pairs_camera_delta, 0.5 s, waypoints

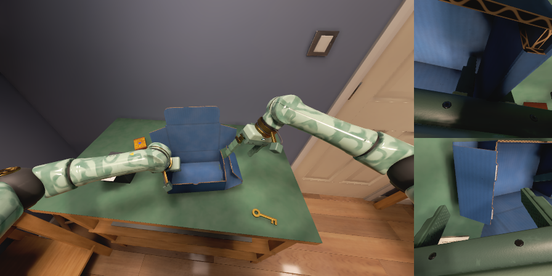R 125 56 521, -45 66 61, -85 -10 -52, 105. L -159 141 614, -2 39 92, -100 6 -5, 21. Base. Camera 541, 0 -74 -68

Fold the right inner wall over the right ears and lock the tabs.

R: position x=-30 y=+45 z=+49 rotation rx=-2.4 ry=+7.6 rz=+15.3 | L: position x=-1 y=+6 z=+7 rotation rx=+0.9 ry=-0.3 rz=+0.2 | base forward=+0 left=+0 turn_left=+0.0
